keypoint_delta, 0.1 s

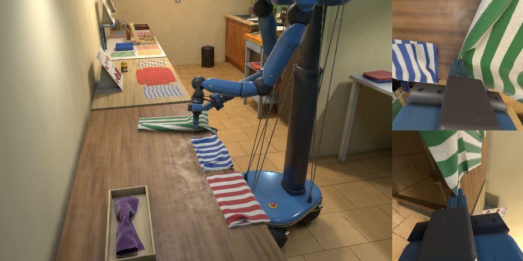R 25 716 1836, -87 46 -18, -46 -89 -9, 5. L -17 699 1559, -10 98 -19, -6 18 98, 2. Base. Camera 1540, -1 42 91, 100 2 0

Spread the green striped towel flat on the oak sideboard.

R500500500498496499502504500 L504509497497499500498502509 B500500500
